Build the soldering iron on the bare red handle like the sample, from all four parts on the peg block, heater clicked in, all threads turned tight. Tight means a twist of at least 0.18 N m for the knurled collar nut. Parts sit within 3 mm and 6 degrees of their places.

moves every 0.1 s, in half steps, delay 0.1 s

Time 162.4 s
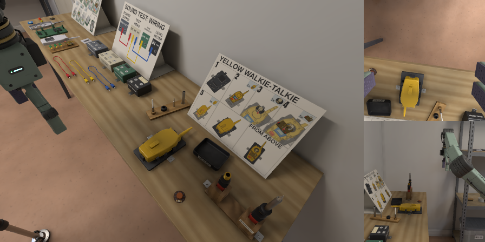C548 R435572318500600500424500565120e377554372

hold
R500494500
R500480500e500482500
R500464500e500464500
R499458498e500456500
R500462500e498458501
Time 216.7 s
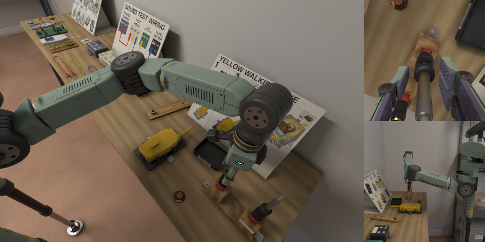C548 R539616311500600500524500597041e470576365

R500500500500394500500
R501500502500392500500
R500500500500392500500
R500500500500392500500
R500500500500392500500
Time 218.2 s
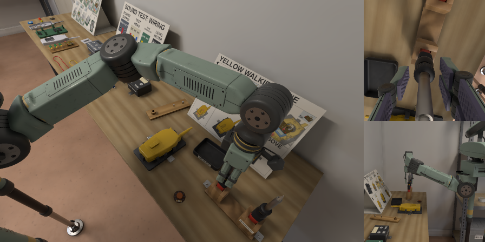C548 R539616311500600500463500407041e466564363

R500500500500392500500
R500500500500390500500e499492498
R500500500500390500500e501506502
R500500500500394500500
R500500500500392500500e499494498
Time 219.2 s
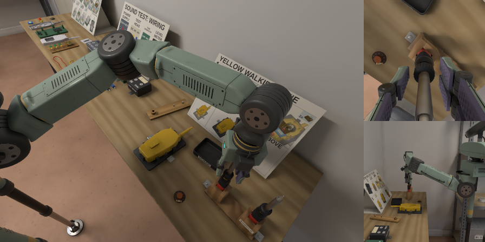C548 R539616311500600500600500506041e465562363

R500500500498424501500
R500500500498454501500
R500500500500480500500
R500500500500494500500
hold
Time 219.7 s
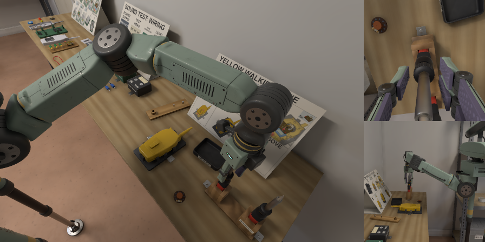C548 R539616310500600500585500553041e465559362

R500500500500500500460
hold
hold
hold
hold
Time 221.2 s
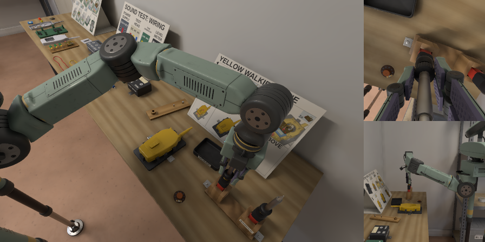C548 R539616310500600500576500435026e467566364

R500502500500612500500
R500502500500614500500
R500502500500614500500
R500502500500610500500
R500502500500612500500
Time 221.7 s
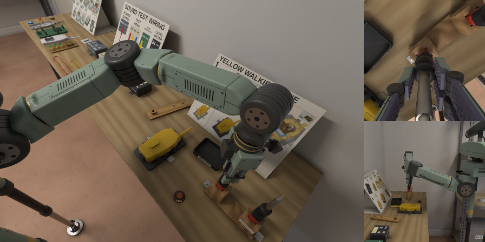C548 R539616310500600500484500401026e468571364

R500502500500614500500
R500502500500612500500
R500502500500612500500
R500502500500612500500
R500502500500614500500
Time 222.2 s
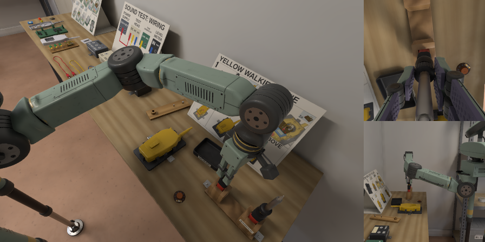C548 R539616311500600500407500464026e469574365

R500502500500612500500e498496501
R500502500500612500500
R500502500500612500500
R500502500500614500500
R500502500500614500500
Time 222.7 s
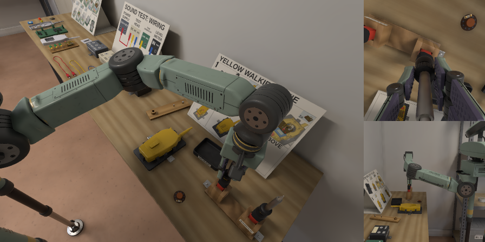C548 R539616311500600500421500562026e470575365

R500502500500612500500e497490500
R500502500500612500500
R500502500500612500500
R500502500500614500500
R500502500500604500500
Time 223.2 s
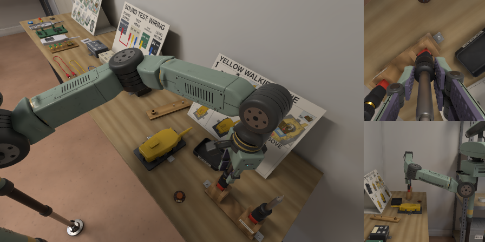C548 R539616310500600500513500599026e470576365

R500502500500568500500
hold
R500502500500504500500
hold
R500502500500500500515
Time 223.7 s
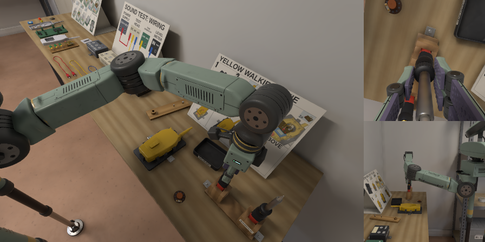C548 R539616310500600500551500586026e470576365

hold
hold
hold
R500498500500492500500
R500498500500454500500
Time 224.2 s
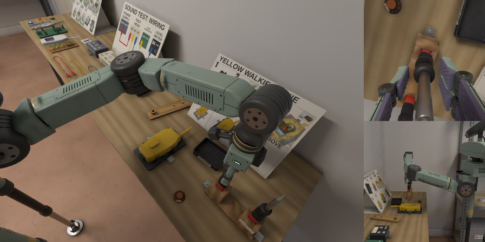C548 R539616311500600500551500586041e470577365

R500500500500414500500
R500500500500394500500
R501500502500392500500
R500500500500388500500
R500500500500392500500
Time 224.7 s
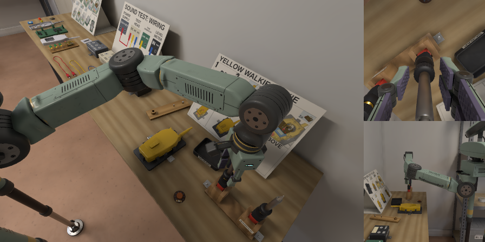C548 R539616311500600500471500596041e469573365

R500500500500390500500
R500498500500388500500
R500500500500390500500
R501500502500390500500
R500500500500390500500
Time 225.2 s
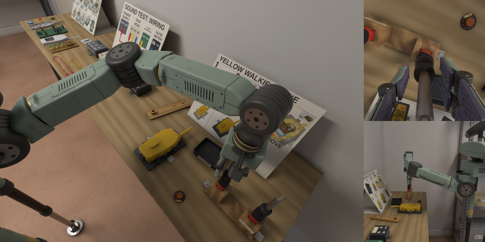C548 R539616310500600500404500526041e468570364

R500500500500388500500
R500500500499390498500
R500500500499390498500
R500498500500388500500e490474495
R500500500500388500500
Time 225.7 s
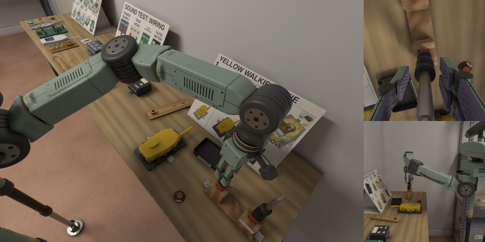C548 R539616311500600500427500432041e466564363

R500498500500392500500e499496498
R498500501500390500500
R500500500500390500500e497496500
R500500500500388500500e501504502
R499500498500388500500e501504502
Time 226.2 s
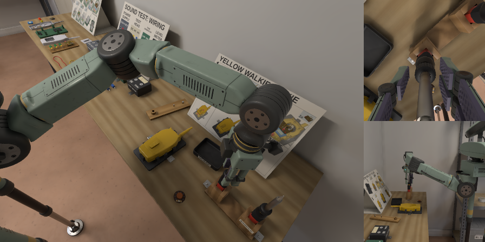C548 R539616311500600500519500402041e466563363

R500500500500388500500
R500500500500392500500e501504502
R500498500500390500500
R500502500500390500500e497498500
R500500500500392500500e501506502
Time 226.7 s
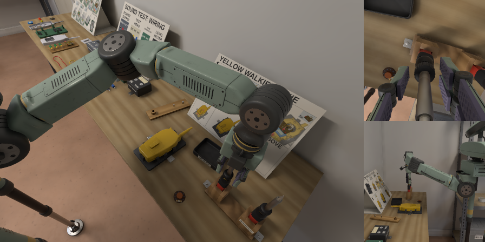C548 R539616311500600500594500465041e466563363

R499500498500390500500
R501500502500396500500e497494500
R500500500500420500500
R500500500500452500500
R500500500500478500500
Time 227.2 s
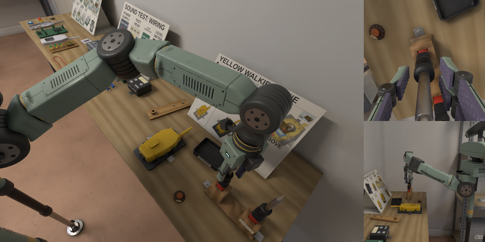C548 R539616311500600500587500549041e466562363

hold
hold
R500500500500502500460
hold
hold
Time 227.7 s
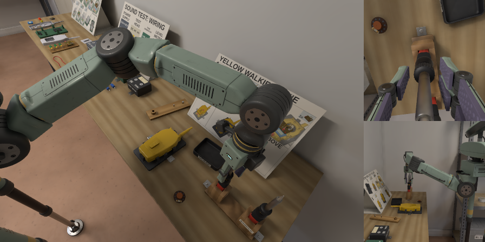C548 R539616311500600500585500553037e466562363

hold
hold
hold
R500500500500506500500
R500500500500546500500
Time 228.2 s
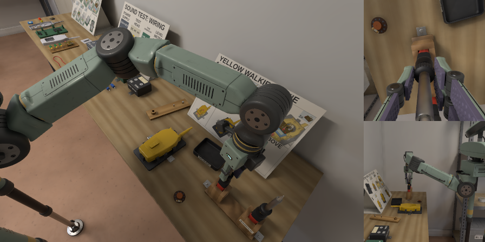C548 R539616311500600500586500552026e466562363

R500500500500588500500
R500500500500608500500
R500500500500610500500
R500500500498612501500
R500500500500610500500
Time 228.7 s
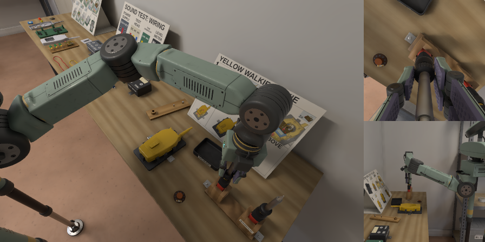C548 R539616311500600500593500462026e467566364

R500500500500612500500
R500500500500612500500
R500500500500612500500
R500500500500612500500
R500500500500612500500
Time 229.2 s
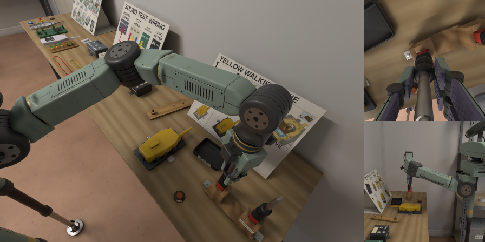C548 R539616311500600500515500401026e468571365

R500500500500612500500
R500500500500610500500
R500500500500612500500
R500500500500614500500
R500500500500612500500
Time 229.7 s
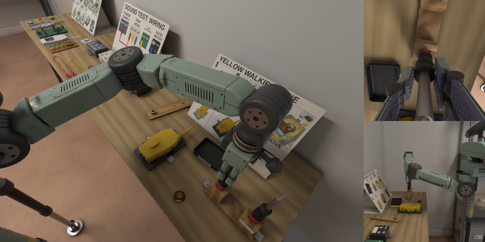C548 R539616310500600500422500437026e469574365

R500500500500614500500e500500500
R500500500500612500500
R500500500500614500500
R500500500500612500500
R500500500500614500500
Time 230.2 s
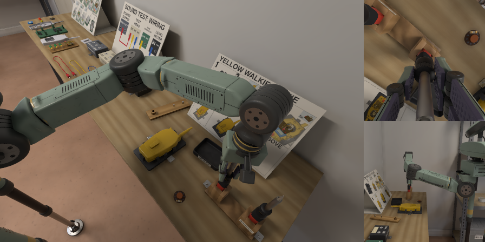C548 R539616310500600500406500535026e470576365

R500500500500612500500e496492501
R500502500500610500500e493482501
R500502500500612500500
R501502502500614500500
R500502500500612500500
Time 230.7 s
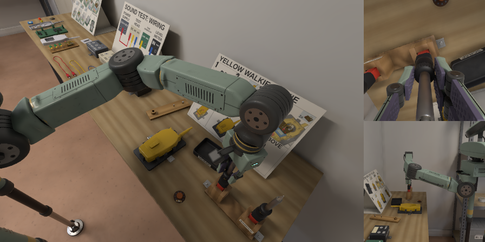C548 R539616310499600500482500598026e470575364

R500502500499612498500
R500502500499606498500
R500500500500568500500
hold
hold
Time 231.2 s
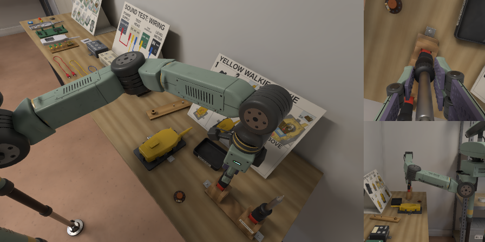C548 R539616310500600500551500586026e470577365

hold
R500500500500500500515
hold
hold
hold
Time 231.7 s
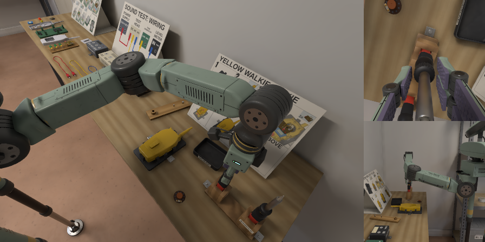C548 R539616311500600500551500586041e470577365

hold
hold
R500500500500476500500
R500500500500434500500
R500500500500402500500
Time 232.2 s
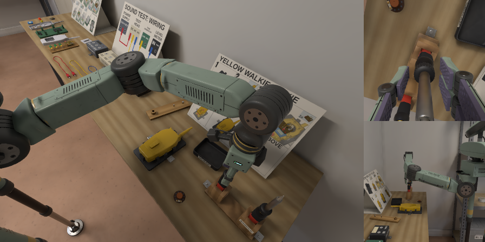C548 R539616310500600500531500595041e470576365

R500500500500392500500
R501500502500388500500
R501500502500390500500
R500500500500390500500
R500500500500390500500
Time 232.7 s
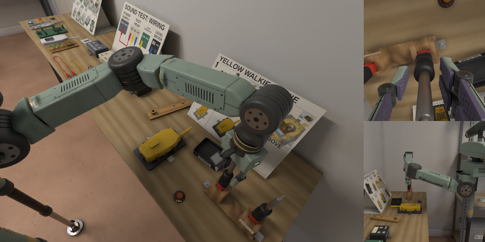C548 R539616311500600500437500577041e469573364

R500500500500390500500
R500500500500390500500
R500500500500392500500
R500500500499392498500
R500500500500406500500
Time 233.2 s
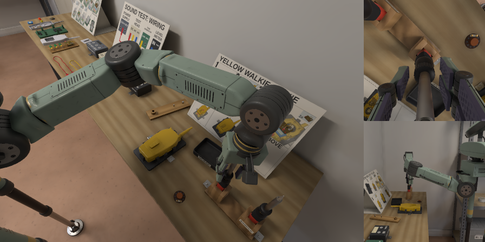C548 R539616310500600500401500487041e468569364

R500500500500436500500
R500500500500468500500
R498500501500488500500
hold
R500498500
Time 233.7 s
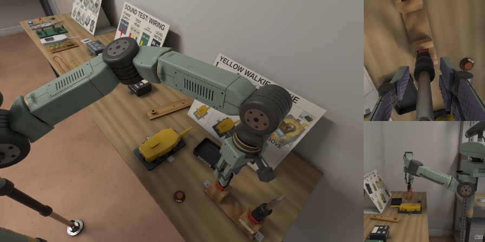C548 R539616311500600500410500457041e467568364

R500498500500500500460
R500500500
hold
hold
hold
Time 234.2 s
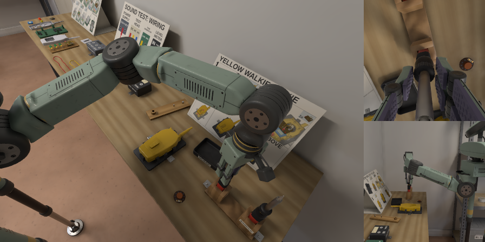C548 R539616311500600500410500457027e467568364

hold
hold
hold
R500500500500522500500
R500500500500562500500
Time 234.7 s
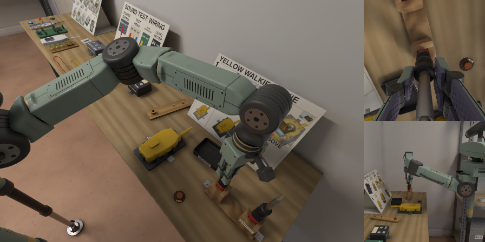C548 R539616311500600500407500463026e467568364

R500500500500588500500
R500500500500596500500
R500500500500598500500
R500500500500598500500
R500500500500600500500
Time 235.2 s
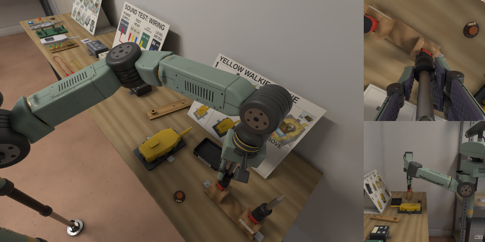C548 R539616311500600500411500546026e469572365

R500500500500600500500
R500500500500596500500
R500500500500596500500
R500500500500600500500
R499502498500600500500
